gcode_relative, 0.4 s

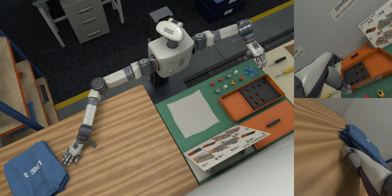R 351 -888 771, 5 -18 -98, 35 -92 19, 28, tips 55 104 74, 26 142 100, 5 153 102, -17 145 98, -39 120 89. L 437 357 1053, 34 2 -94, -94 -5 -34, 96, tips 15 12 123, 21 -105 124, 4 -107 126, -12 -107 122, -27 -101 104. Base. Camera 817 -552 2201, -39 17 -91, 47 88 -4

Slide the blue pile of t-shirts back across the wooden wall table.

T1 G91 G1 X-3.7 Y-23.6 Z-2.6 A-1.2 B-0.6 C-0.3 S28.7
T1 M100 (middle) -1.9 -1.3 0.7
